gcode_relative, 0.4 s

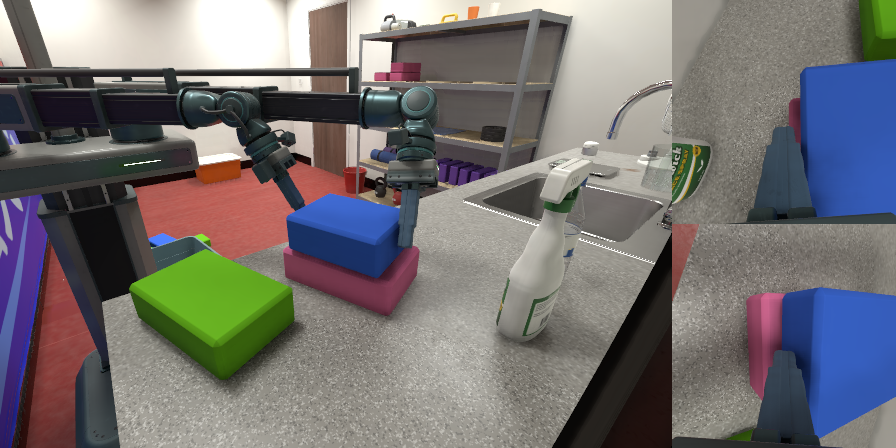R 625 374 113, 42 30 -86, 84 23 49, 0. L 836 444 121, 36 -45 -82, -89 -44 -15, 0. Camera 1151 65 378, -73 54 -43, 60 80 -1

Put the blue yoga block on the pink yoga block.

T1 G91 G1 X-10.6 Y-4.5 Z-0.4
T2 G91 G1 X9.9 Y3.8 Z-0.4 A0.0 B0.0 C0.0 S1.3
